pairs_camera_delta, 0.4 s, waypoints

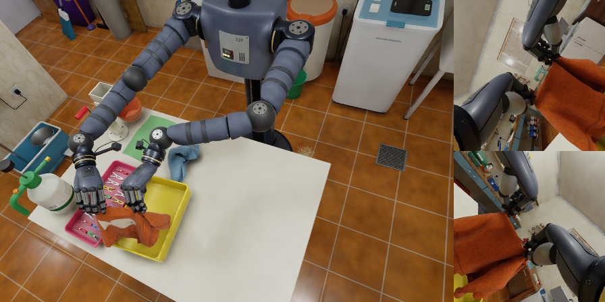R -387 178 813, 8 97 23, 49 16 -85, 0, tips 16 42 125, 22 54 127, 3 47 125, -13 47 122, -27 49 109. L -266 171 798, 8 97 23, 65 -22 73, 0, tips 16 -47 122, 23 -54 127, 6 -44 124, -12 -47 122, -28 -49 109. Base. Camera 1879, -12 -53 -84

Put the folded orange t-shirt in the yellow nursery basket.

R: position x=+2 y=+21 z=+27 rotation rx=-1.0 ry=+0.1 rz=+0.5 thumb thumb_x=+4 thumb_y=+35 thumb_z=-19 index index_x=-3 index_y=-23 index_z=-10 middle middle_x=+2 middle_y=-11 middle_z=-6 ring ring_x=+0 ring_y=+0 ring_z=+0 little little_x=-1 little_y=+0 little_z=+0 | L: position x=+2 y=+21 z=+27 rotation rx=-1.2 ry=+0.3 rz=+0.4 thumb thumb_x=+4 thumb_y=-29 thumb_z=-17 index index_x=-5 index_y=+24 index_z=-11 middle middle_x=-1 middle_y=+7 middle_z=-4 ring ring_x=+0 ring_y=-1 ring_z=+0 little little_x=+0 little_y=-1 little_z=+0 | base forward=+0 left=+0 turn_left=+0.0
